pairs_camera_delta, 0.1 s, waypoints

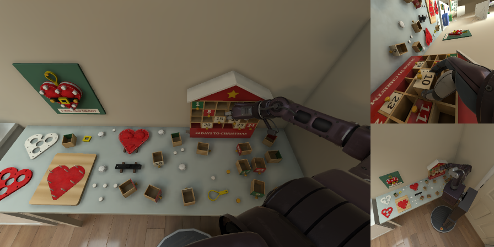R 208 -28 697, 1 6 100, -100 -3 1, 41, tips 13 11 104, 20 65 106, 6 65 105, -8 34 48, -18 34 44. Base. Head -26 52. Camera 1522, 0 -62 -78

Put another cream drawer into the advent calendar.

position x=+0 y=-5 z=+5 grip=-14 thumb thumb_x=+1 thumb_y=+18 thumb_z=-3 index index_x=-1 index_y=-10 index_z=-1 middle middle_x=+0 middle_y=-9 middle_z=-2 ring ring_x=+0 ring_y=-1 ring_z=+2 little little_x=+0 little_y=+0 little_z=+0 | base forward=+0 left=+0 turn_left=+0.0 | head pan=+0.1 tilt=-0.1
